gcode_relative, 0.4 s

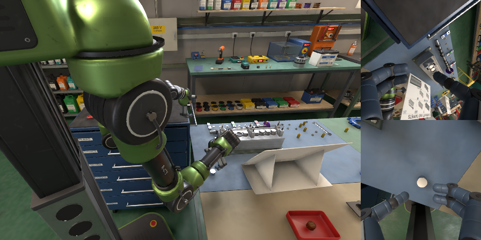R 502 -35 77, 0 0 -100, 4 -100 0, 42, tips 0 -30 129, 12 29 130, -12 29 131. L 503 183 298, 43 -5 -90, 83 41 38, 44, tips 0 31 129, 12 -30 131, -12 -30 131. Base. Camera 25 -505 802, 42 72 -56, 86 -51 -2

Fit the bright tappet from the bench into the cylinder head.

T1 G91 G1 X0.7 Y-0.6 Z-4.0 A0.0 B0.0 C0.0 S41.9
T2 G91 G1 X-0.3 Y0.0 Z0.2 A0.0 B0.0 C0.0 S44.2
